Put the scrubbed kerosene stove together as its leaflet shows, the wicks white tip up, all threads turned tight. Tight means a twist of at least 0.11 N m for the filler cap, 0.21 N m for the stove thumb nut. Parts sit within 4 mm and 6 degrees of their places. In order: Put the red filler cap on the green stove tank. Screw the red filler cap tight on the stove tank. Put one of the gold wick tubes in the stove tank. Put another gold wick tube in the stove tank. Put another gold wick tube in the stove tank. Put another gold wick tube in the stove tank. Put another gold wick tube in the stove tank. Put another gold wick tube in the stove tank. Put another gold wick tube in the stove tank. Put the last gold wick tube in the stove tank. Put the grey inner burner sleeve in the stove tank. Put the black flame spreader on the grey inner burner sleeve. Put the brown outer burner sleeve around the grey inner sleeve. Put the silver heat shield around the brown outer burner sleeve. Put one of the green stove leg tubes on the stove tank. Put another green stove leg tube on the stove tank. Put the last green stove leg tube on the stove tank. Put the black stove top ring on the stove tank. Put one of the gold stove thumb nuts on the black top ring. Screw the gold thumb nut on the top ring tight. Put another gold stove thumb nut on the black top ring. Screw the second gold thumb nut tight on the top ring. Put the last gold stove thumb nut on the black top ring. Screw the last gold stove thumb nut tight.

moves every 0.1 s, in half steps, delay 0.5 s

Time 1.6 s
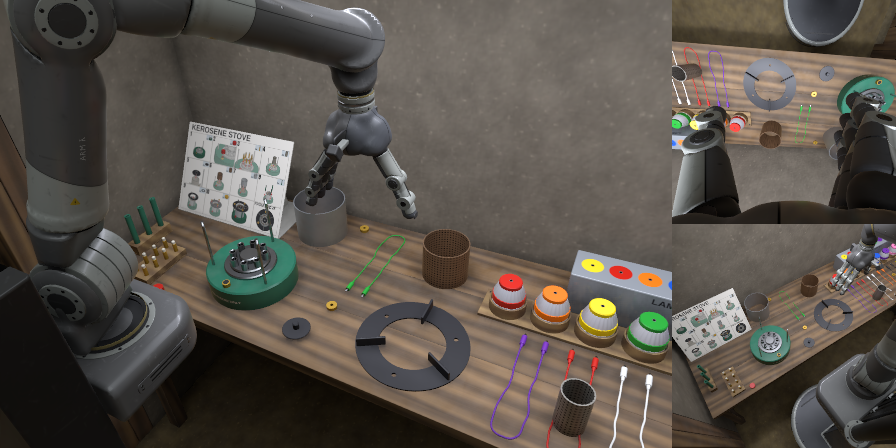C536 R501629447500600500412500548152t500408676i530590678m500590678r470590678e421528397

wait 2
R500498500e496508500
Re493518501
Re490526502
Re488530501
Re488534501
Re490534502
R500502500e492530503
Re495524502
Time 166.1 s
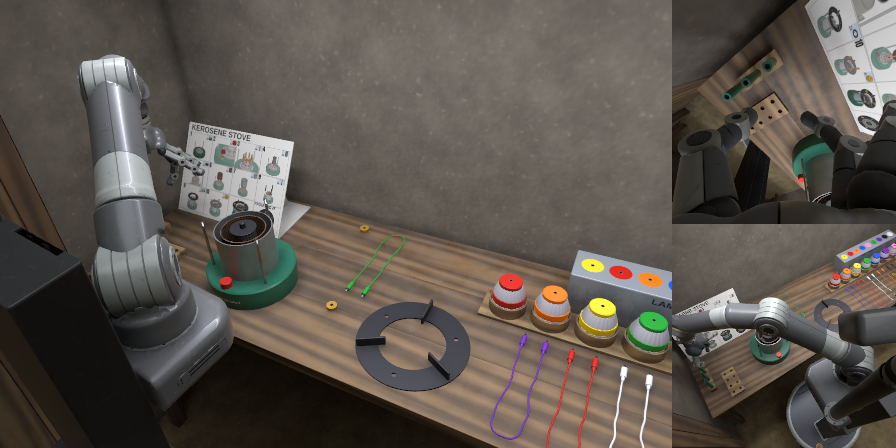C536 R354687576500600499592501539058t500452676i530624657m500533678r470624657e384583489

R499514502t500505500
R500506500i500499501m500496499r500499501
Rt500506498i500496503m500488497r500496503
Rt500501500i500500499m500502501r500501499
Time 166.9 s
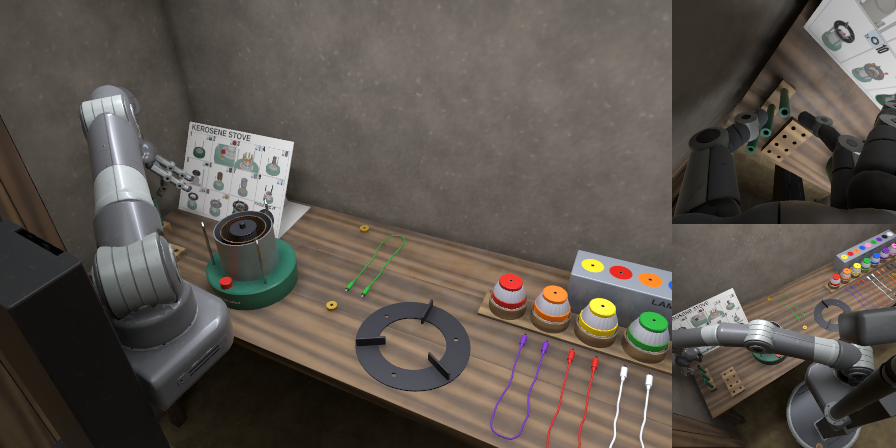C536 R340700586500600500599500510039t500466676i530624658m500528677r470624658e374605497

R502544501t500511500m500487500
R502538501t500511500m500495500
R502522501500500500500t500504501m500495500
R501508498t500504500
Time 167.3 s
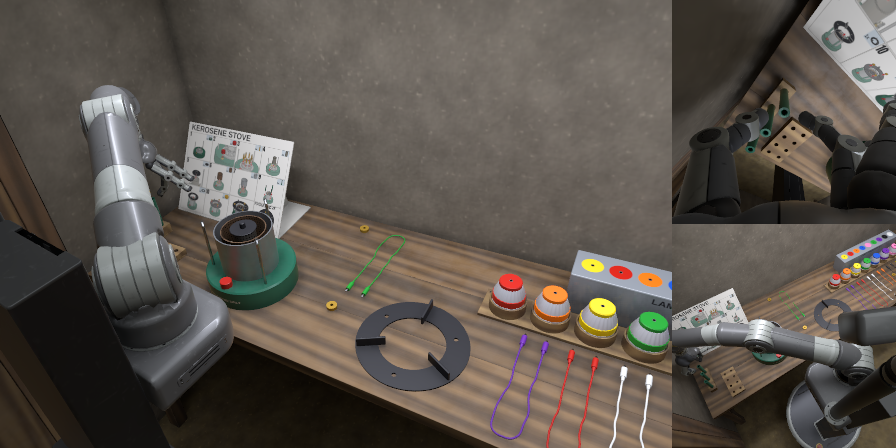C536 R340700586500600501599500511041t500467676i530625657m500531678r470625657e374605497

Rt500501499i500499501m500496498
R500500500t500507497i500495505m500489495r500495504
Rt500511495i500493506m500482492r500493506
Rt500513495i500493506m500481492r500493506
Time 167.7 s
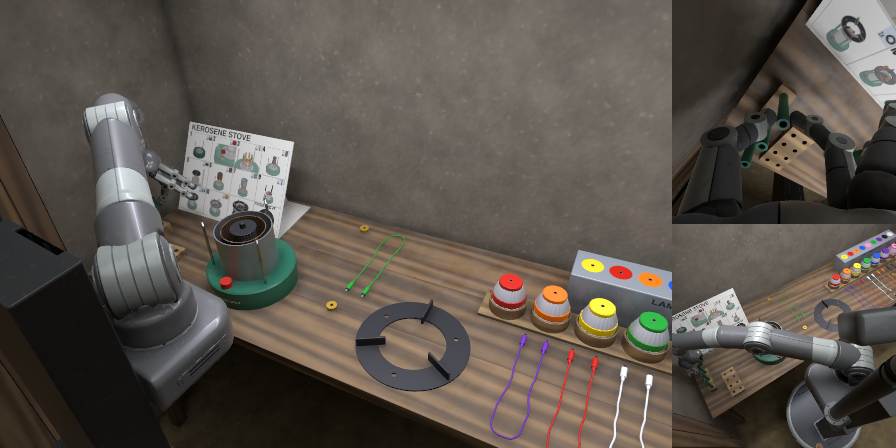C536 R341709586500600500599500511016t500479676i530625657m500518678r470625657e374609498

Ri500492506r500492506
Ri500492506r500492506
Ri500492506r500492506
Ri500492505r500492505
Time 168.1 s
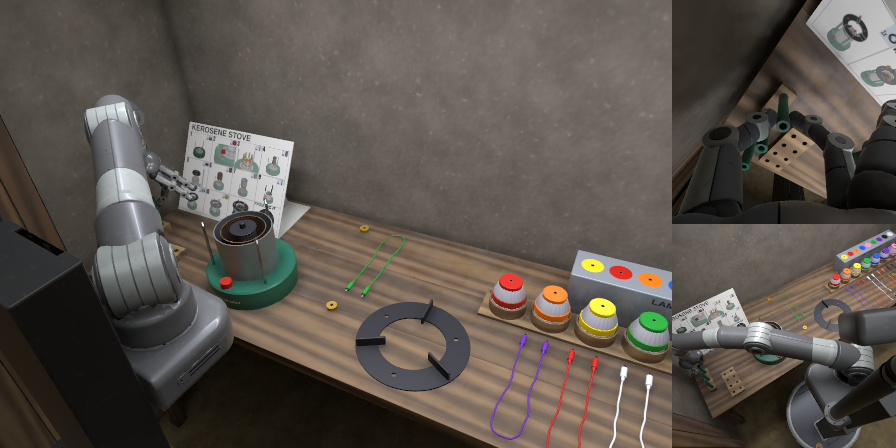C536 R341709587500600500599500511012t500480675i530622659m500516677r470622659e374610498

Ri500492505r500492505
R500490500r500492505
R500472500i500494503r500492504
R501458498
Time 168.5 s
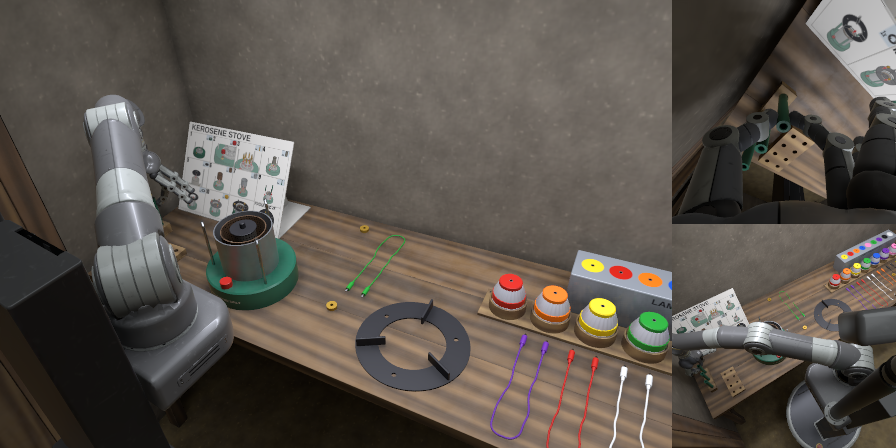C536 R341709587500600500599500511011t500481675i530614666m500515677r470614665e374610498

R502454496501500498500i500495502r500496502
R513450488i500495502r500496502
R530442472498498499500i500495502r500496502e524428479
R549436456498498499500e536404469
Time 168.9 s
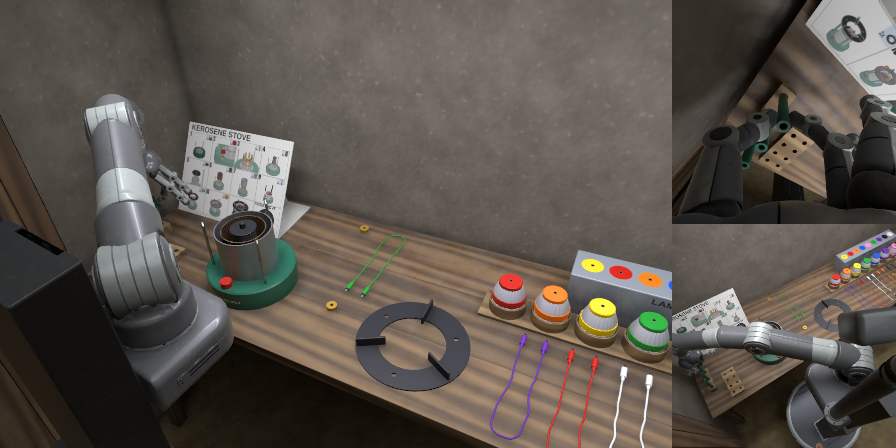C536 R341707587500600500599500511011t500481675i530604672m500515677r470603673e374609498

R562438444e540396457
R567446438499498497500
R569452434
R572454433498498499500
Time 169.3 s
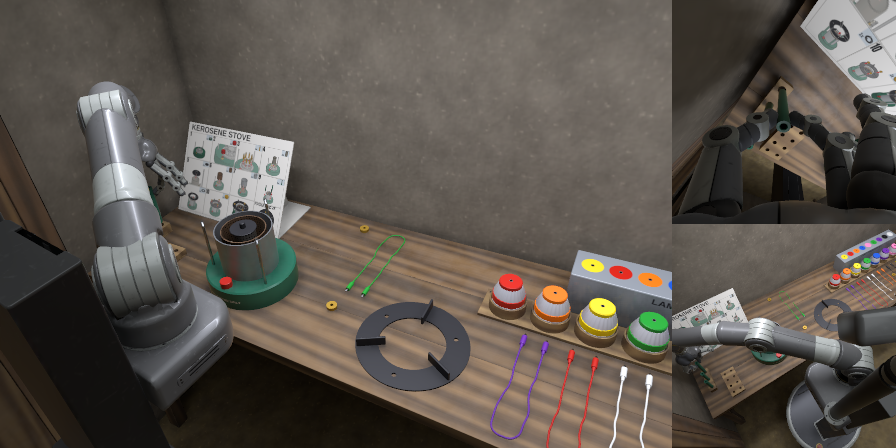C536 R342697585501600501599499511011t500481675i530598675m500515677r470597676e374602496

R575456432498498499500
R575458432498498499500
R575460432498498499500
R575462432
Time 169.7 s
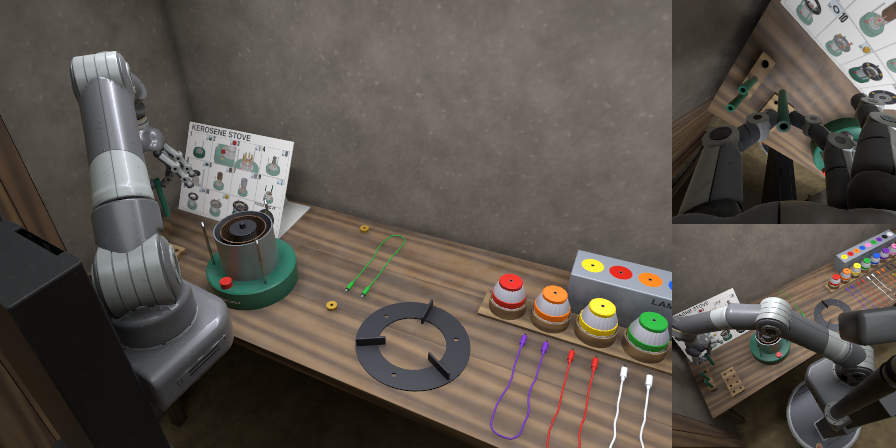C536 R354685574501600501599498512011t500481675i530595676m500515677r470595676e383580487

R575464432499498497500
R575466432
R575466431496498498500
R577466431
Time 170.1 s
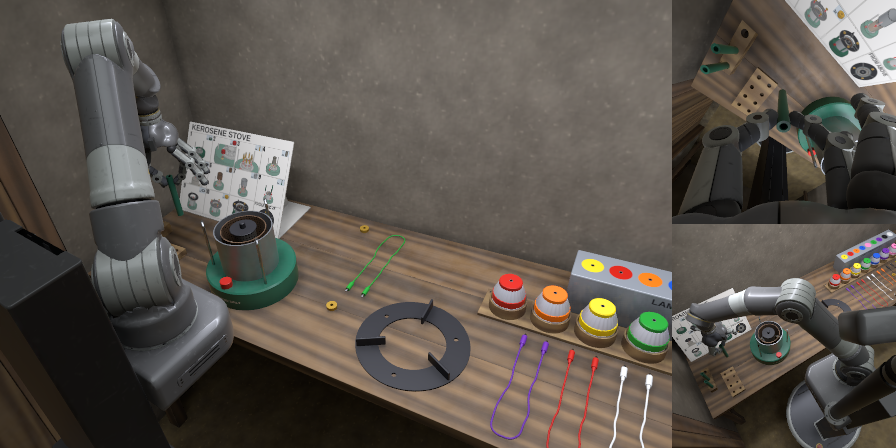C536 R370676560502600501599498514011t500481675i530595676m500515677r470595676e392563473

R577468431498498499500
R577470431
R577470431499498497500
R577472431
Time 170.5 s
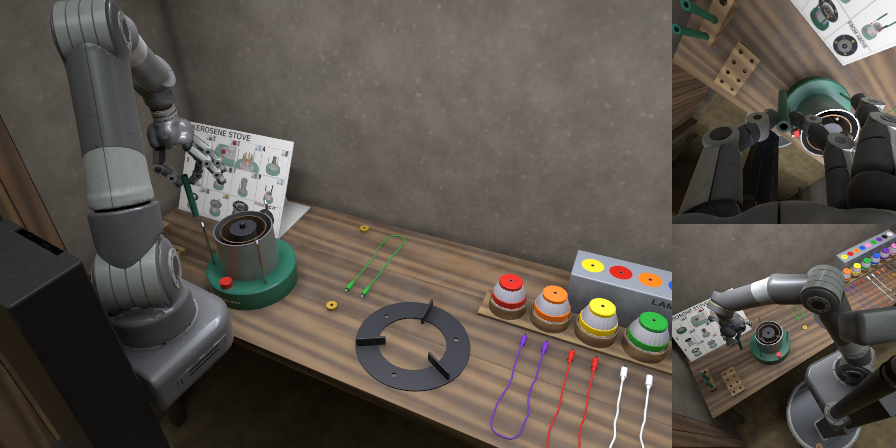C536 R388667543502600502599497515011t500481675i530595676m500515677r470595676e399551458

R577474431496498498500
R578476430496498498500
R575480431498498499500
R570486437498498499500
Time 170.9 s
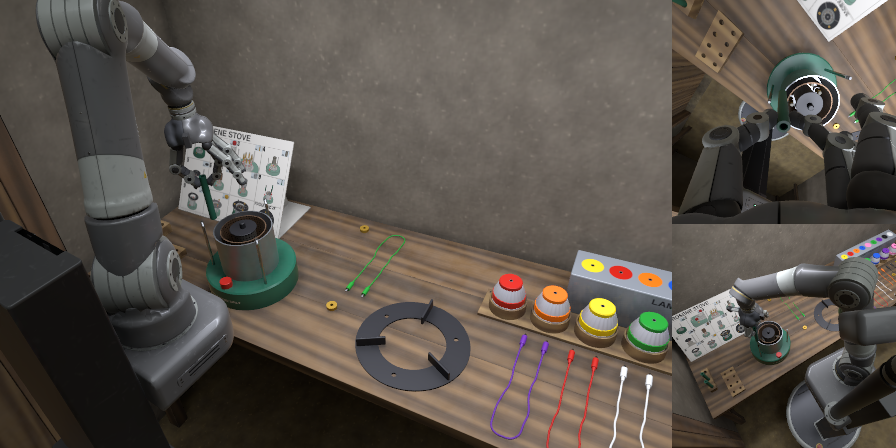C536 R405660528503600502599497517011t500481675i530595676m500515677r470595676e405543442

R562492444
R548504459499500497500
R528516476
R513520488
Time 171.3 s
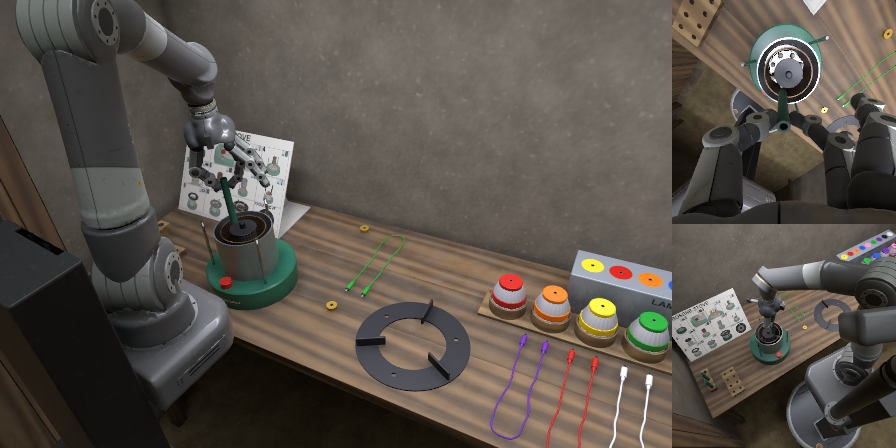C536 R422654512504600501598496518011t500481675i530595676m500515677r470595676e408539427

R504514497
R502506501
hold
R500500500
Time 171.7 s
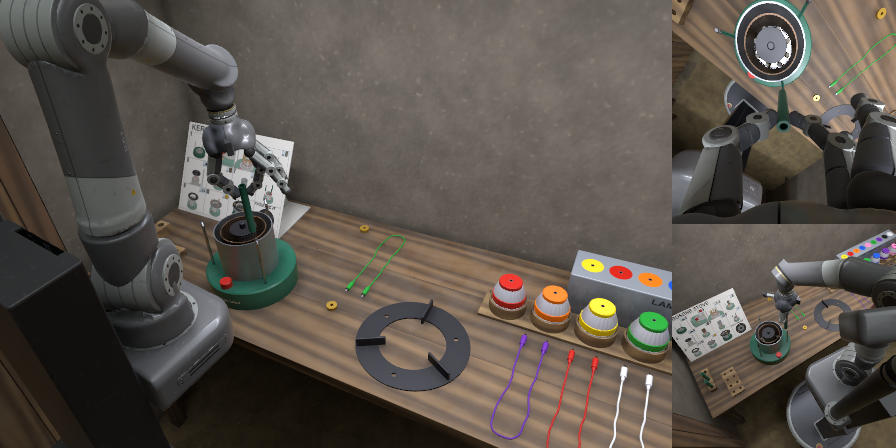C536 R434653502504600502598496519011t500481675i530595676m500515677r470595676e408538416

hold
hold
R500504500499500502500
R501506503498500504500
R501512503498500504500
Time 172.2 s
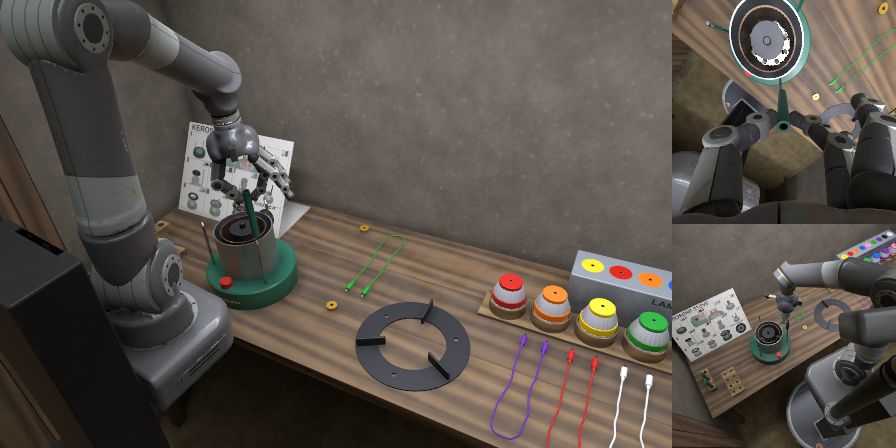C536 R436656501505600501598495519011t500481675i530595676m500515677r470595676e408538417

R500522500
R501534498
R500544500
R500550500
R500554500
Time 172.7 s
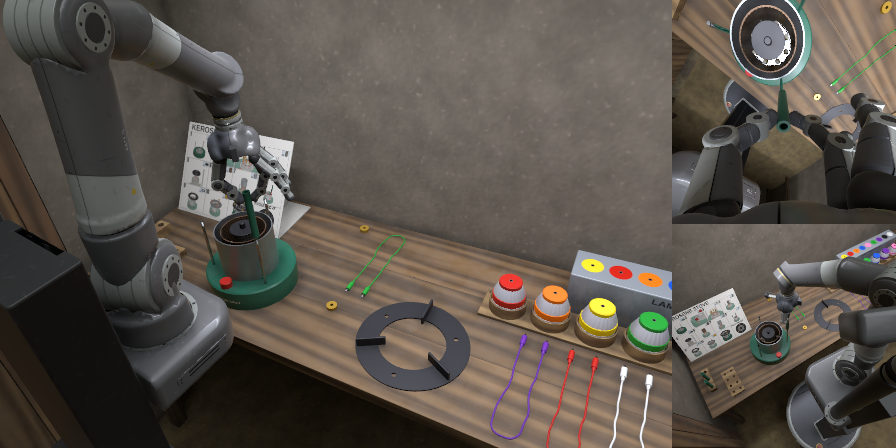C536 R435657501503600500598497519011t500481675i530595676m500515677r470595676e409538418

R500554500
R500552500
R501554498
R501554498
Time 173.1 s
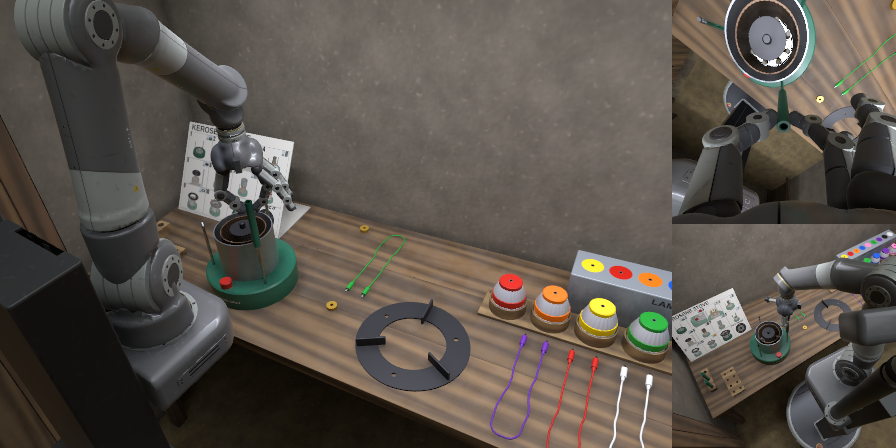C536 R435665501503600500598497519011t500481675i530595676m500515677r470595676e409539423

R500552500
R500548500
R500538500
R500528500
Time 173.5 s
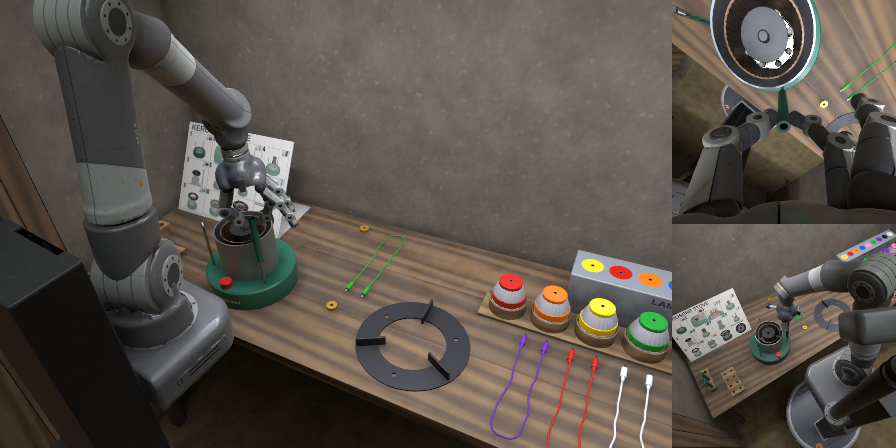C536 R435677501503600500598498519011t500481675i530595676m500515677r470595676e411540431

R501524498
R500522500
R500518500
R500516500
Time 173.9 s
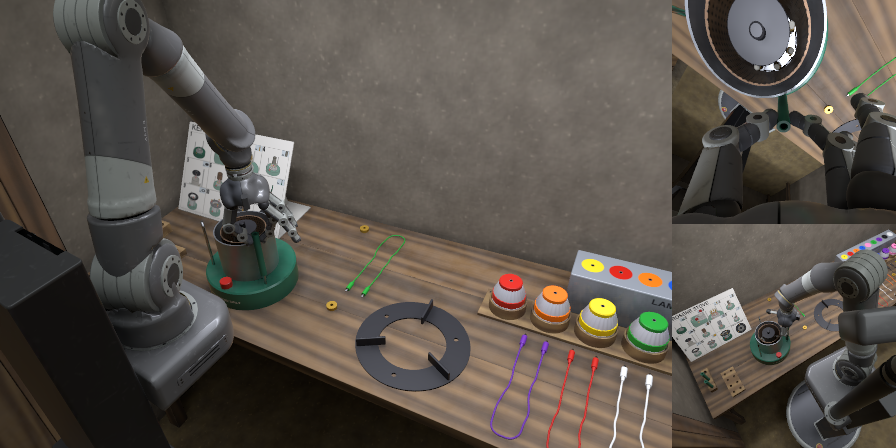C536 R435688501503600500598498519011t500481675i530595676m500515677r470595676e413543440

hold
hold
hold
R500502500t500506498m500491497
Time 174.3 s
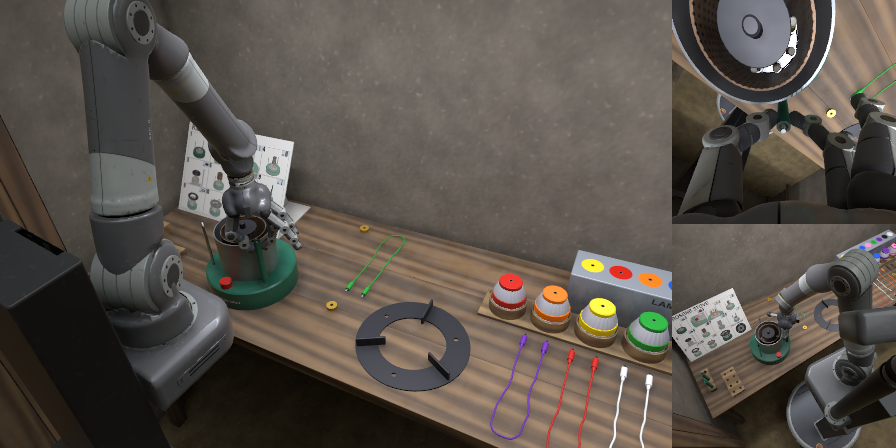C536 R436693501503600500598497519011t500481675i530595676m500515677r470595676e414545445

Rt500499500m500499500
R500502500t500498500m500501500
Rt500497500m500502500
Rt500497500m500503500
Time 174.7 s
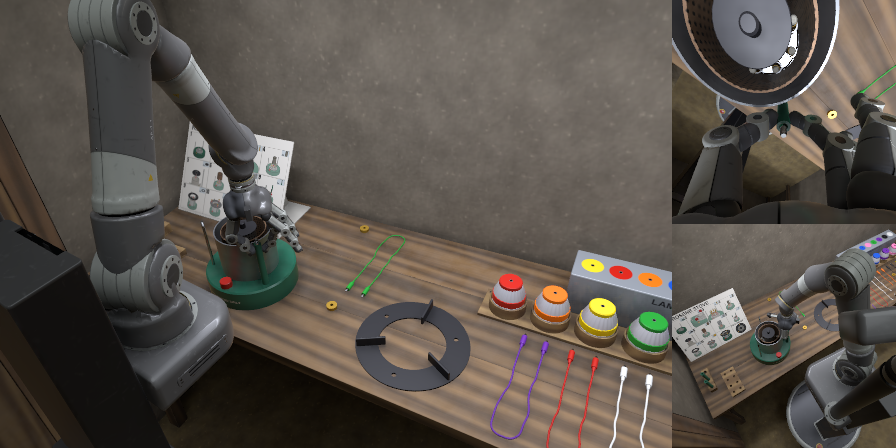C536 R436695501503600500598497519011t500481675i530595676m500515677r470595676e414545447

Rt500494500i500508496m500507500r500508496
Rt500495500i500516491m500507500r500517491
Ri500517490r500522486
R500498500t500497500i500516490m500504500r500519487
R498478499t500493500i500512491m500507500r500512491
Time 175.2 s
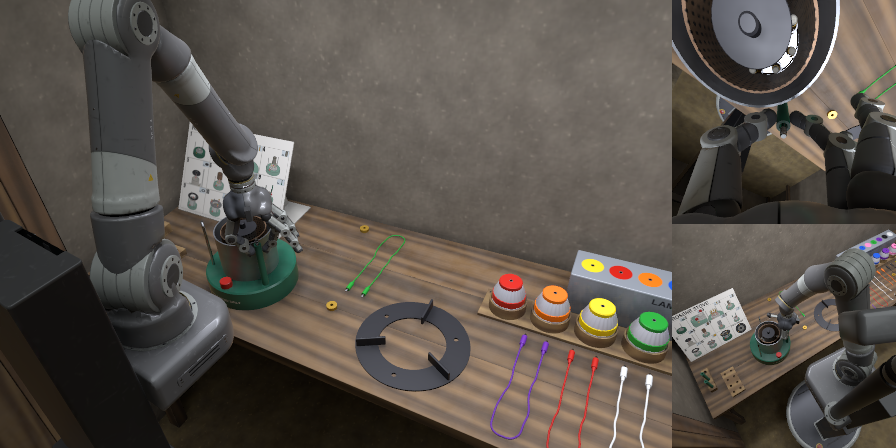C536 R436695501503600500598497519016t500478675i530595676m500517678r470595676e414546447

R498454499i500510492r500507494
R494440504i500507494r500503497
R483438512r500503497
R458452535499500502500m500501500
